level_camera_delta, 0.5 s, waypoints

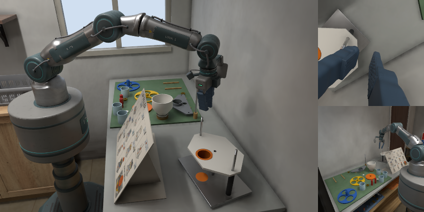R 195 477 859, 9 99 10, 61 -13 78, 22. Base. Camera 733, -1 49 87, 100 1 0

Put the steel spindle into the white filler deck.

R501497659493435504500 B500500500
